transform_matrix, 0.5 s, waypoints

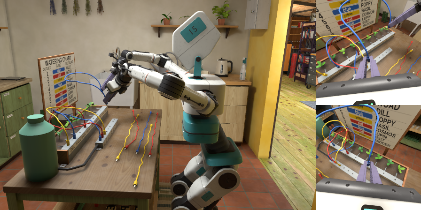R 634 -138 249, 56 33 -76, 39 -91 -11, 12. L 551 110 238, 55 -48 -69, -56 -82 12, 12. Base. Camera 242 1375 570, 3 -96 -27, -100 -4 1
right matrix: 0.734 0.390 0.556 0.634 0.236 -0.914 0.330 -0.138 0.637 -0.111 -0.763 0.249; gripper: 0.012
left matrix: 0.622 -0.559 0.548 0.551 -0.315 -0.820 -0.478 0.110 0.717 0.125 -0.686 0.238; gripper: 0.012
base: 0.000 0.000 0.000

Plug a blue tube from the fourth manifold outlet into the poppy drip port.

right matrix: 0.710 0.317 0.629 0.673 0.154 -0.941 0.301 -0.076 0.687 -0.117 -0.717 0.216; gripper: 0.000
left matrix: 0.599 -0.506 0.621 0.565 -0.250 -0.855 -0.456 0.058 0.761 0.118 -0.638 0.194; gripper: 0.000
